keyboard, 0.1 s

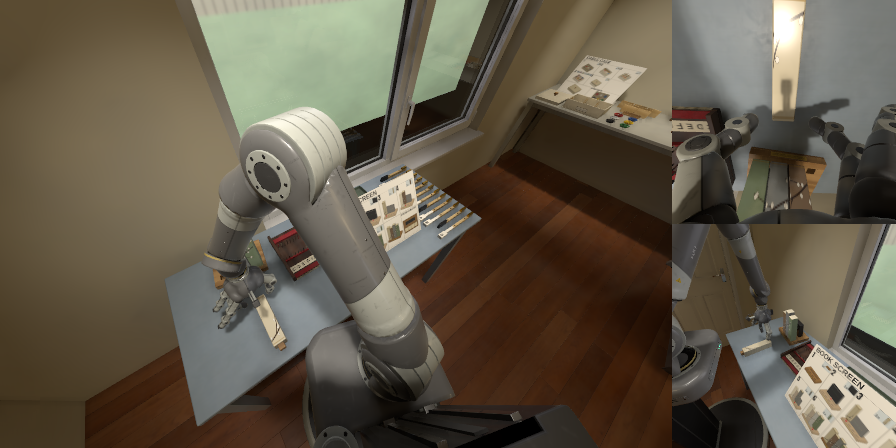R -276 759 290, 0 100 0, -82 0 -57, 69, tips 0 -47 176, 30 123 159, 0 45 178, -30 122 159. Base. Camera 873, 0 78 63, 100 0 0

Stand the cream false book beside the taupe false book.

> a4 f8 w5 x9 thumb 0 3 0 middle 0 -3 0
